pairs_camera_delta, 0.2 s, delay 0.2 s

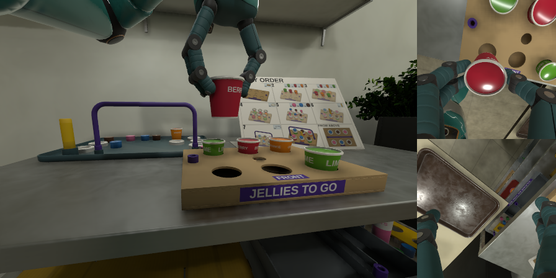R 371 -118 -18, 0 99 17, -73 -11 67, 126, tips 0 -75 146, 12 74 147, -12 74 147. L 25 -79 221, 0 99 16, 94 -5 35, 41, tips 0 29 145, 12 -28 146, -12 -29 147. Base. Head 43 9. Camera 122, 0 -99 -16

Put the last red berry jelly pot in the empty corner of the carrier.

R: position x=+0 y=+0 z=+0 | L: position x=+4 y=+40 z=+2 rotation rx=-0.2 ry=+0.0 rz=-0.3 grip=-15 thumb thumb_x=+0 thumb_y=-13 thumb_z=-4 index index_x=+0 index_y=+11 index_z=-3 middle middle_x=+0 middle_y=+11 middle_z=-3 | base forward=+0 left=+0 turn_left=+0.0
